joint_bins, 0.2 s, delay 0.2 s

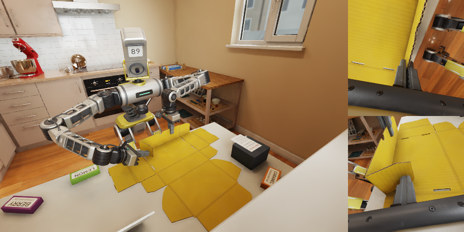R joints 78 66 -89 96 -32 64 -87, 425 -181 816, -8 88 -47, 100 9 0, 0. L joints 107 16 -99 103 -74 83 -9, 377 3 840, 0 0 -100, -100 5 0, 3. Torso joints 239. Base. Camera 978 -420 1309, -71 53 -45, 61 79 -3

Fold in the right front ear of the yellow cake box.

128 132 127 143 124 121 135 0 128 128 128 128 128 128 128 0 128 128 128 128
